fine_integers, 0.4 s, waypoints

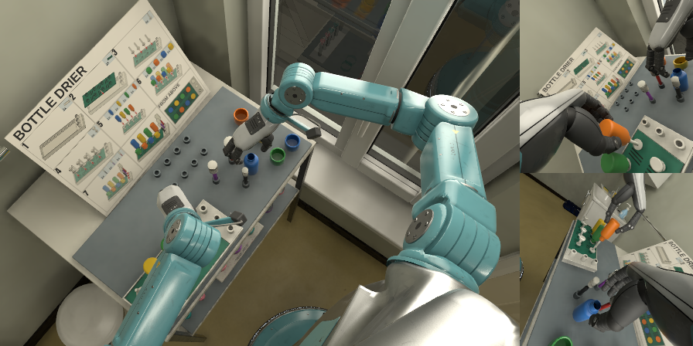R 441 -340 105, 0 0 -100, 56 83 0, 47, tips 15 16 125, 22 78 126, 4 78 126. L 469 -130 164, 0 -1 -100, -93 37 0, 29, tips 15 -23 125, 21 -67 126, 4 -68 125. Base. Camera 216 -3 1035, 18 -31 -93, -85 -53 1
44123,-34030,10453,9257,30004,-12,4720,1492,1552,12480,2152,7758,12595,371,7785,12562,46939,-12991,16376,17561,-26027,78,2939,1530,-2281,12457,2104,-6659,12593,404,-6782,12501,0,0,0

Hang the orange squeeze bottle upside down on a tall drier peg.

44125,-34013,7733,9258,30004,-14,4707,1501,1509,12479,2155,7740,12594,377,7791,12555,46955,-12983,13487,17651,-26137,-272,1419,1615,-3058,12258,2121,-6077,12406,416,-6554,12439,-1,0,0
